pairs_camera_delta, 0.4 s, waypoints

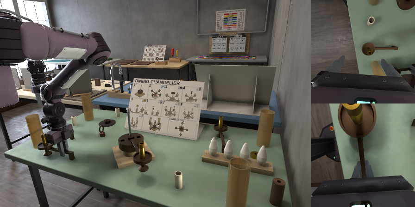R -411 220 941, 5 94 33, 38 -33 86, 11. L -606 7 1149, 5 94 33, 80 16 -58, 110. Base. Camera 1308, -5 -94 -33

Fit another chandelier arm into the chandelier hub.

R: position x=+7 y=-40 z=-11 rotation rx=+0.0 ry=+3.2 rz=+0.9 grip=-11 | L: position x=+0 y=+0 z=+0 | base forward=+0 left=+0 turn_left=+0.0
